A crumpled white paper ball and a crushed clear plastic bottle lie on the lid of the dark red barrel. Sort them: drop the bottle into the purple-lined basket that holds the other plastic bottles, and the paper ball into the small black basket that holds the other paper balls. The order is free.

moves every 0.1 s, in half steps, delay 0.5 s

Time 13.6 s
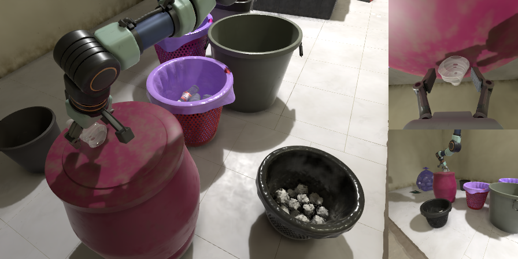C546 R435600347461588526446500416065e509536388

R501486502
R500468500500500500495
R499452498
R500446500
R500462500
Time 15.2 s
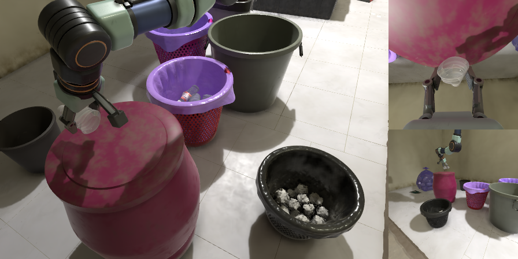C546 R435590347460588526446500416051e510536388

hold
hold
R503498520
R505494544500500497500
R509494570504500495500
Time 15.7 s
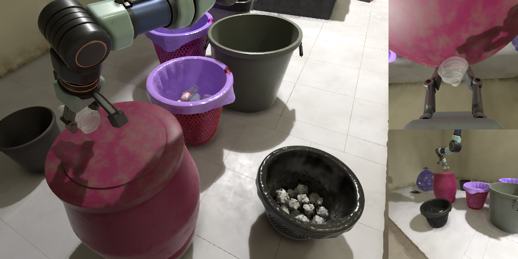C546 R435590347460588526446500416049e510536388

R513494585504498495500
R517494597505498494500
R522496605507500492500
R525502605507502492500
R528508606508500491500
R533514602508500491500
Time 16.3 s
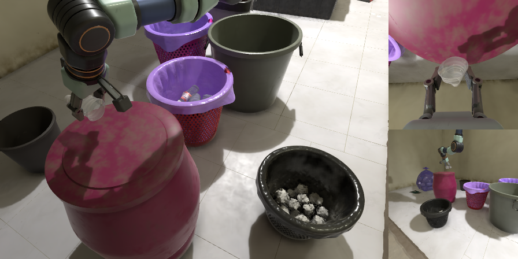C546 R437588361463589526447502415049e516538396

R535520598508502491500
R538528596509502488500
R541534594508502487500
R542542591508502487500
R545548588508500487500
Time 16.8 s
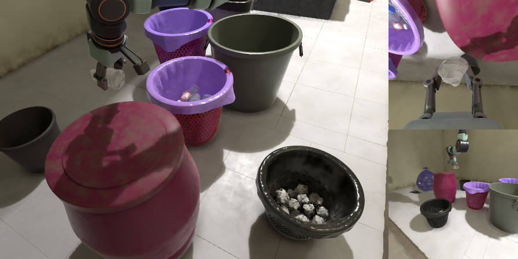C546 R444589389470590530448511415049e530539407

R547552585509500488500
R548556579508502487500
R548560576508502487500
R549564573506502488500
R549568571505502486500
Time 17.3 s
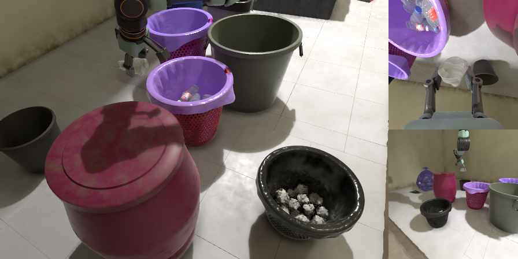C546 R455599415481591536449522417049e541537407

R548572566505500486500
R545574561503500488500
R546580556502500489500
R542586551499498488500
R538588542496496491500
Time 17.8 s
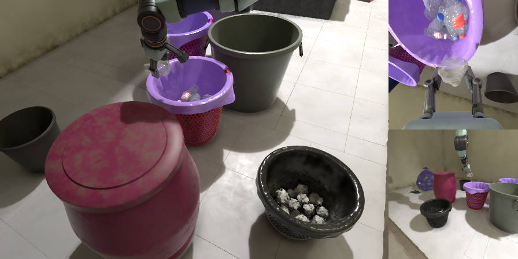C546 R468616436493591541451532419049e544537401

R531580532494496492500
R525568521495496494500
R517550513495498496500
R511532505496498498500
R506514501
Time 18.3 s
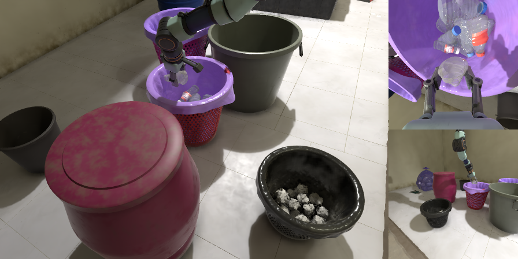C546 R480638450502592540456536418049e533538400

hold
hold
R498500501
hold
R500500500500500500517
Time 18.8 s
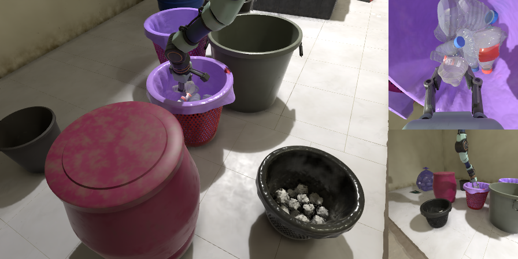C546 R484650454504593537459535416049e525539404

hold
hold
hold
R500498500500500500530
R500486500
R500472500
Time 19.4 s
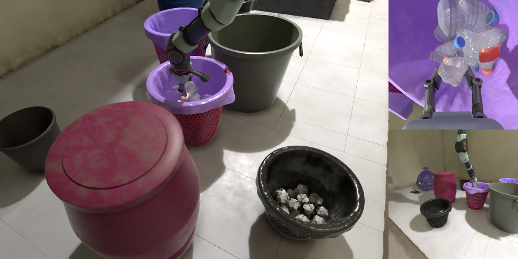C546 R484650454504593537459535416053e525539404

R500452500
R500432500
R497414502
R492404506
R487404509
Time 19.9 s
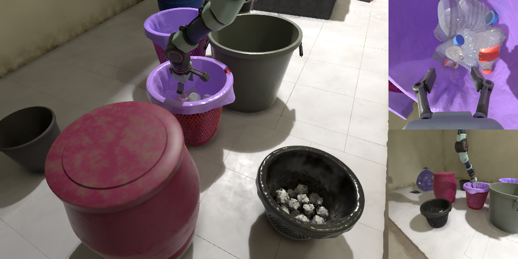C546 R484648454504593537459535416088e527539402

R484418512
R485438511
R487460509
R495478506
R497492502
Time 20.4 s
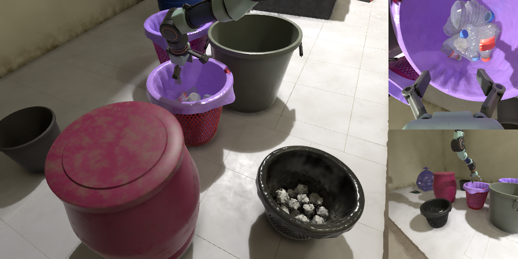C546 R483626454503593536459535416096e539537395

hold
hold
hold
hold
hold
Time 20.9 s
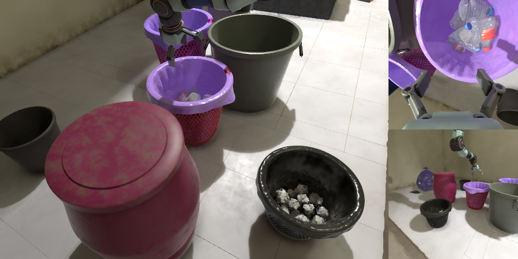C546 R480614456504593537459535416096e539537395

hold
hold
hold
hold
hold
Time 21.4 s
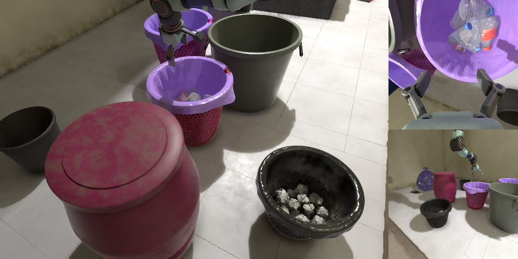C546 R480614456504593537459535416096e539537395

hold
hold
hold
hold
hold
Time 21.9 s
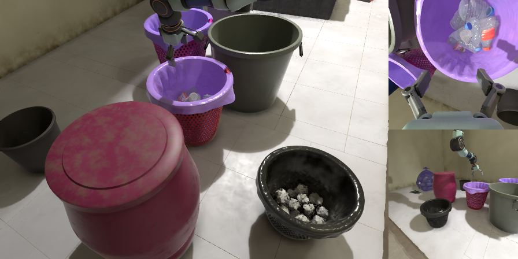C546 R480614456504593537459535416096e539537395

done
